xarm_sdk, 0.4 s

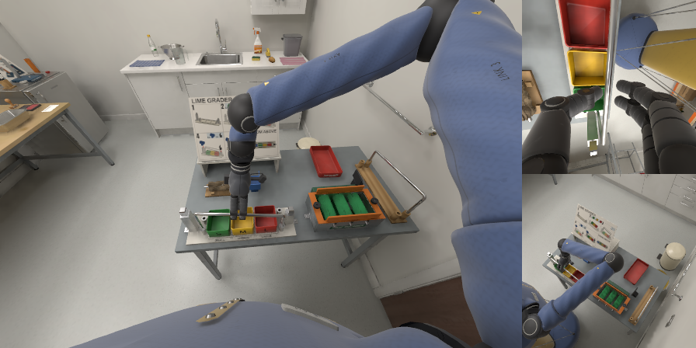R 457 122 185, -24 9 -97, -96 -19 22, 21, tips 0 -22 177, 15 21 178, -15 21 178. Base. Head 6 48. Camera 136 6 744, 67 7 -74, 10 -100 0
arm.set_servo_cartesian([456.6, 122.4, 184.5, 167.0, 7.5, -80.7])
arm.set_gripper_position(115)
arm.move_thumb(0.0, -22.1, 176.7)
arm.move_index(15.2, 21.3, 178.0)
arm.move_middle(-15.2, 20.8, 178.4)
base.move(0.0, 0.0, 0.0)
head.move(5.7, 47.5)

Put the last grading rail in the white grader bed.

arm.set_servo_cartesian([482.3, 60.9, 221.7, 168.5, 7.5, -72.3])
arm.set_gripper_position(119)
arm.move_index(15.2, 20.7, 177.9)
arm.move_middle(-15.2, 21.4, 178.4)
head.move(5.6, 47.5)
